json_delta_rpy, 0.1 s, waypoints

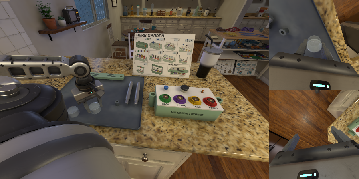R 379 -320 340, 0 0 -100, 0 100 0, 110. L 187 420 63, 0 1 -100, -100 9 0, 46. Base. Head 46 40. Camera 99 61 437, 53 55 -64, 72 -69 0

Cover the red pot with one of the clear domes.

{"right": {"position": {"x": 0.3, "y": 0.1, "z": -0.1}}, "left": {"position": {"x": 53.4, "y": -48.5, "z": 26.4}, "rotation": {"roll": -0.8, "pitch": 0.0, "yaw": 0.0}, "grip": 0.32}, "head": {"pan": -0.2, "tilt": -0.2}}
